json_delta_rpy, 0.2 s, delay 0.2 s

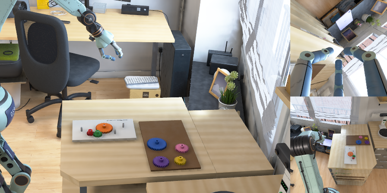R 589 170 207, 56 15 -81, 78 23 58, 27, tips 0 -21 146, 18 11 146, -19 11 146. Base. Camera 523 -1670 1042, 10 86 -50, 99 -8 6

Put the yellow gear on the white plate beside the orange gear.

{"base": {"forward": -3.8, "left": -17.0, "turn_left": 1.4}}
